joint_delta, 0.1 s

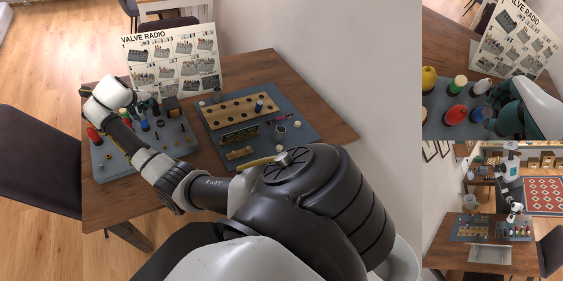R joints 36 -3 72 -33 -86 52, 590 -292 133, -2 0 -100, 57 -82 -1, 23, tips 15 28 125, 24 66 126, 7 65 126, -10 40 66, -21 39 59. Torso joints 356. Base. Head -49 53. Camera 56 -59 698, 37 -46 -81, -75 -66 2

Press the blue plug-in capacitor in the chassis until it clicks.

R499501501501501500491t500504500i500495500m500494500r500500500l500500500 B500500500 E500500
